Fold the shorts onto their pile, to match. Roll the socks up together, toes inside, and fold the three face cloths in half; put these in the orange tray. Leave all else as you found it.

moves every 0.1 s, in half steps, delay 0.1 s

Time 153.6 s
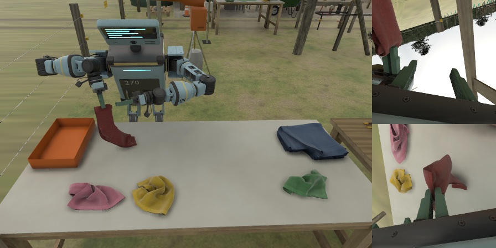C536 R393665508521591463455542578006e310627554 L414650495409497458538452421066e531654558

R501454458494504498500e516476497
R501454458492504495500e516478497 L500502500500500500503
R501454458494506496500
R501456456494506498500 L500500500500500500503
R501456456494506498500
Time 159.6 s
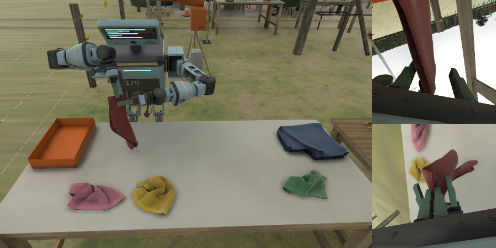C536 R417645500521587455463550578005e333615547 L414650495409497458538452421063e531654558

L500500500500500500488
hold
hold
hold
L500500500500500500489
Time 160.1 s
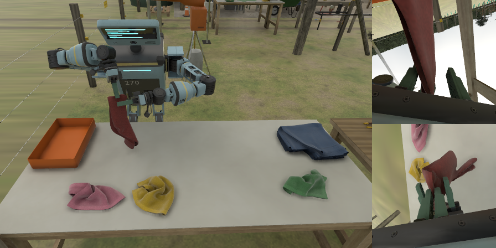C536 R417645500521587455463550578005e333615547 L414650495409497458538452421051e531654558

hold
hold
hold
L500500500500500500488
hold
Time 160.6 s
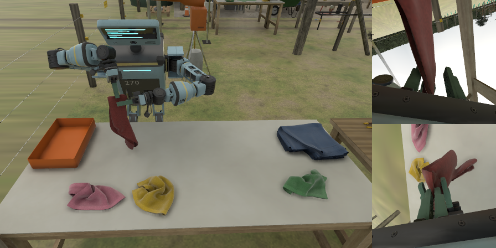C536 R417645500521587455463550578005e333615547 L414650495409497458538452421033e531654558

hold
hold
L500500500500500500488
hold
hold
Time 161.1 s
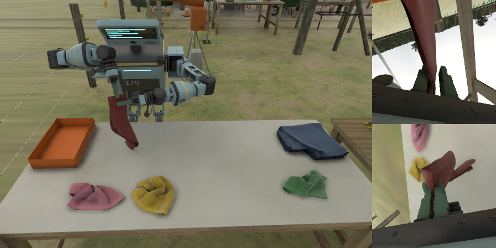C536 R417645500521587455463550578005e333615547 L414650495409497458538452421016e531654558

hold
L500500500500500500492
L500500500500500500492
hold
hold
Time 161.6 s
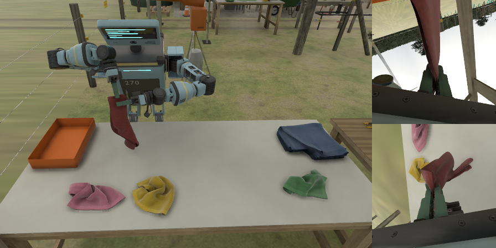C536 R417645500521587455463550578005e333615547 L414650495409497458538452421007e531654558

hold
hold
hold
hold
hold
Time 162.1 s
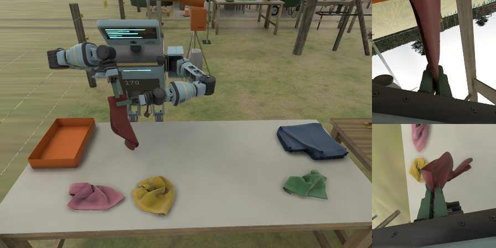C536 R417645500521587455463550578005e333615547 L414650495409497458538452421007e531654558

hold
hold
hold
hold
hold
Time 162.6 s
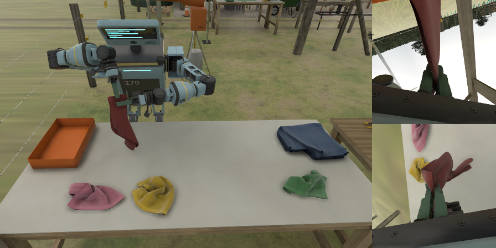C536 R417645500521587455463550578005e333615547 L414650495409497458538452421007e531654558

hold
hold
hold
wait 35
R500498502500500500510
R500496502500500500525
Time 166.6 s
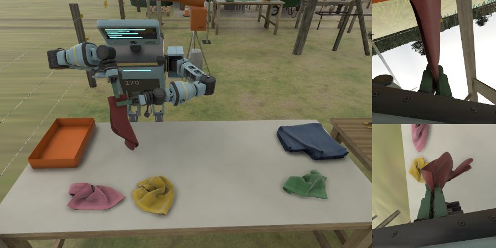C536 R417645500521587455463550578013e333615547 L414650495409497458538452421007e531654558

R500496502 L500500500500500500495
R496492504500500500518
R485468515
R470448524498500500510
R449464518492500497500
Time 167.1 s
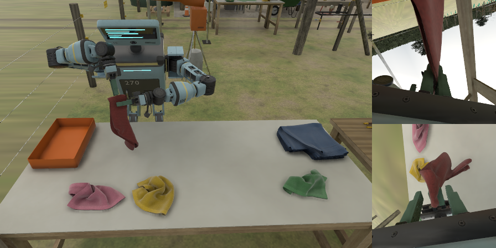C536 R414639503522586454463551578054e330612549 L414650495409497458538452421005e531654558

R431498505488500493509
R424514497485500491500
R426514499484500493509
R428512501484500493500e421530544
R426514501484500493509e422532551
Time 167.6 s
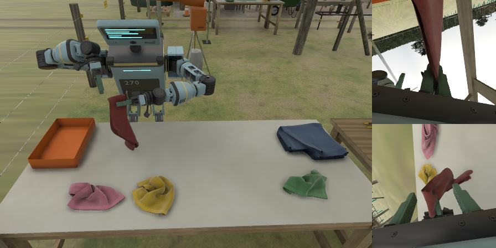C536 R396640503527578444467562571072e313618556 L414650495409497458538452421005e531654558

R426514499482500493500
R426514499484500493509
R426514499484500493500
R430512499484502493500
R456508501
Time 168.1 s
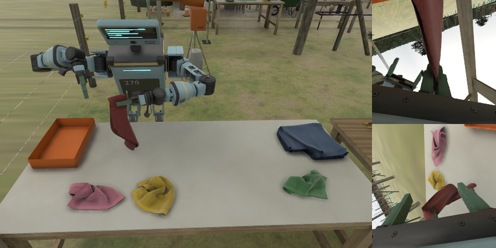C536 R375644503532566432472575560090e293629571 L414650495409497458538451421005e531654558

R486502501498500500500
hold
R502500498500500500500
hold
hold
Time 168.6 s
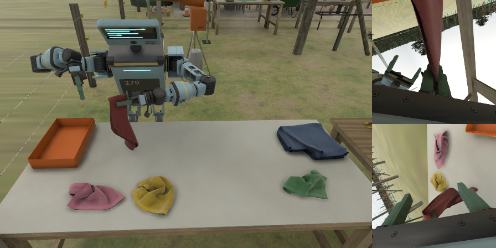C536 R372644503532564431472577558090e289632576 L414650495409497458538451421005e531654558

hold
R502500500 L500500500504500502500
L500500500525500514500
L500500500548502524500
L500500500560502528500
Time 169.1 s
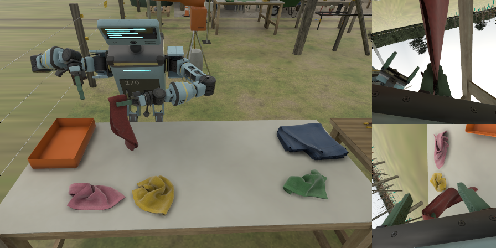C536 R372644503532564431473577558090e289632576 L414650495410497458542471414005e531654558

L500500500562502530500
L500500502562502530500
L500500500562502530500
L500500500562504530500
L500500500562504529500
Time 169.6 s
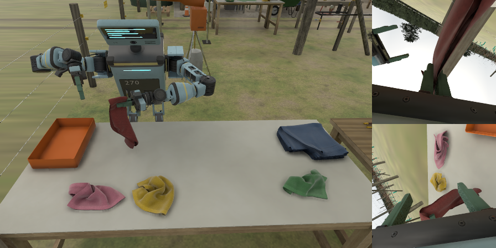C536 R372644503532564431473577558090e289632575 L414650496409496458538536415005e531655558

L500500500560502528500
L500500500560502528500
L500502500562502530500
L500498500562502530500
L500500502562502529500
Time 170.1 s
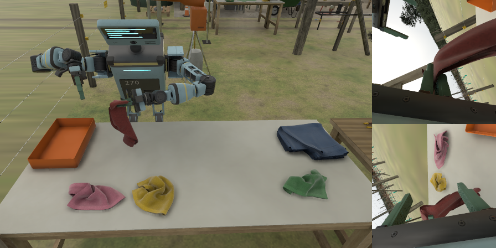C536 R372644503532564431473577558090e289632575 L414650495410496458522582447005e531654558

L500498502560502528500
L500500500562502531500e498526502
L500502500562502530500e492550501
L498502500560502528500e488568503
L500500500556502528500e488560505
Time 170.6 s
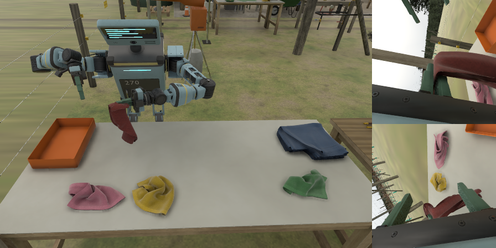C536 R372644503532564431473576558090e289632576 L414650495410497457496600502005e530660559

L500500500537502519500
hold
hold
hold
hold
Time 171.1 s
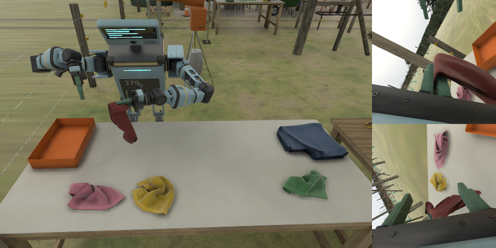C536 R372644503532564431473577558090e289632576 L414650495409496458485596523005e528667559

hold
hold
hold
hold
hold
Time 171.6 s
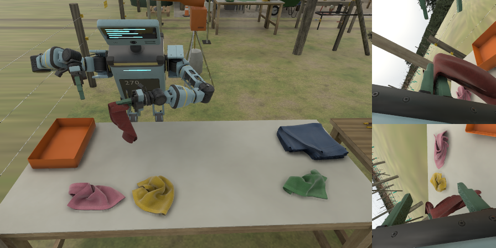C536 R372644503532564431473577558090e289632576 L414650495409496458485596523005e528667559

hold
hold
hold
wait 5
L500500500527500512500
L500500500552500524500
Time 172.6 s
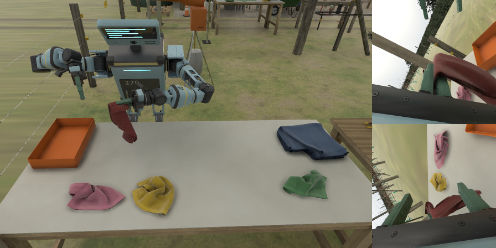C536 R372644503532564431473577558090e289632576 L414650495409496458485596523005e528667559

L500500500562502530500
L500500500562502530500
L500500500562502528500
L500498500562502530500
L500500500562502530500
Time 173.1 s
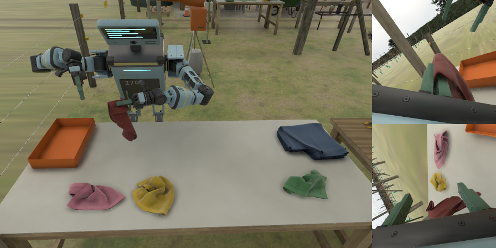C536 R372644503532564431473577558090e289632576 L414650496409497458464558573005e527673560

L500502500562502528500
L500500500564502531500
L500500498564502531500e496510502
L500500500562502529500
L500500500562500529500
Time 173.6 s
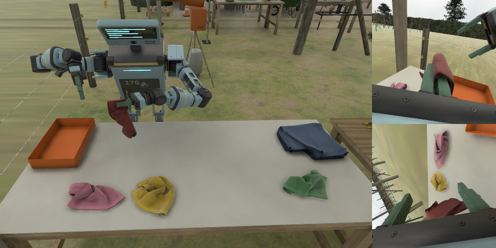C536 R372644503532564431473577558090e289632576 L414650495409497458458496591005e525676560

L500500500562500530500
L500500500562502530500
L500500500562502530500
L500500500562502528500e494512502
L500500500562502528500
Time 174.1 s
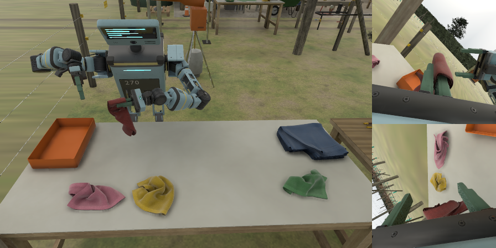C536 R372644503532564431473577558090e289632576 L414650496410496457469437571005e522681561

L500500500558502528500
L500500500537500519500
hold
hold
hold
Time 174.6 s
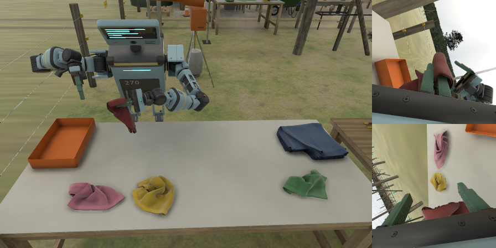C536 R372644503532564431473577558090e289632576 L414650496410496457482413545005e521683561

hold
hold
hold
hold
hold
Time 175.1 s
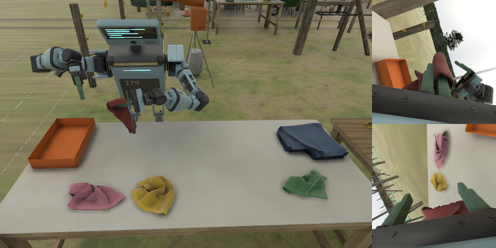C536 R372644503532564431473577558090e289632576 L414650496410496457482413546005e521683561

hold
hold
hold
hold
hold
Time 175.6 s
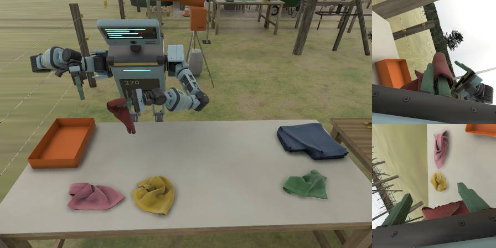C536 R372644503532564431473577558090e289632575 L414650496410496457482413546005e521683561

hold
hold
hold
hold
hold
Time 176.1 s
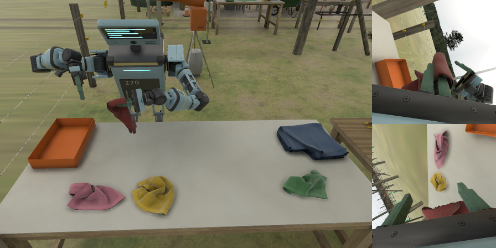C536 R372644503532564431473577558090e289632576 L414650496410496457482413546005e521683561

hold
hold
hold
hold
hold
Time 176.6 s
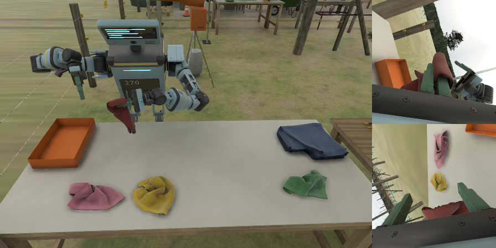C536 R372644503532564431473577558090e289632576 L414650496410496457482413546005e521683561

hold
hold
hold
hold
hold
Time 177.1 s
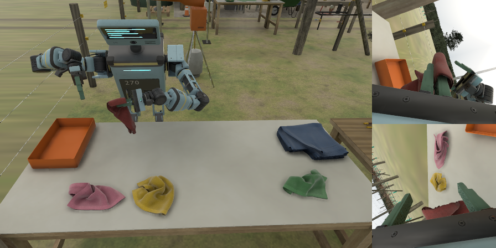C536 R372644503532564431473577558090e289632576 L414650496410496457482413546005e521683561

hold
hold
hold
hold
hold
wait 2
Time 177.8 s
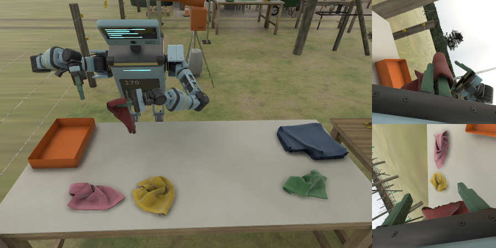C536 R372644503532564431473577558090e289632576 L414650496410496457482413546005e521683561

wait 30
R500516496513496493503
R502530494523490484506
R503534492527488482500
R503534492527488482500
R504534494527488482500
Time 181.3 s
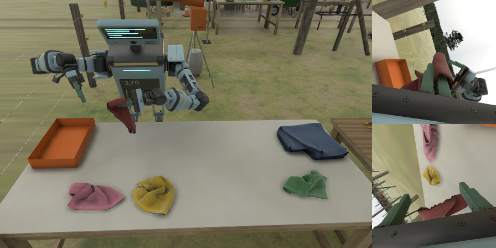C536 R372650502544571445476569569096e288635575 L414650496410496457482413546005e521683561

R504534494527488482505
R504532494527488482500e507512492
R502532494527490482503e505510490
R502532494527490482500
R502532494527488484503
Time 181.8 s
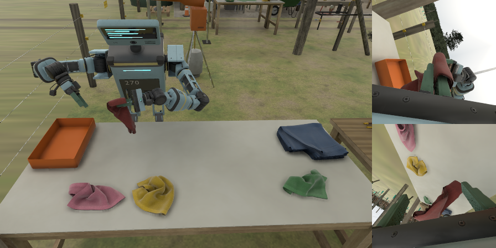C536 R373659500561573469479553583104e289639573 L414650496410496457482413546005e521683561

R502532494527488484500
R502530494527488482503
R500530494527490482500
R502528496527488482500
R510530503523484482500
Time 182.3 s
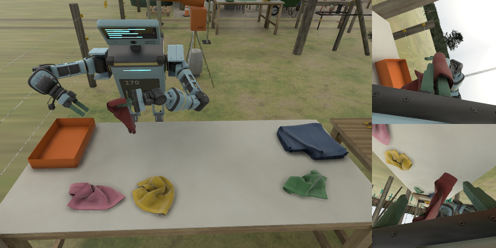C536 R374668499576565498476531592110e294646566 L414650496410496457482413546005e521683561

R517532511521482481500
R519534515523480482500
R519532515523480482500
R519532515521480481500
R519530517521480481500
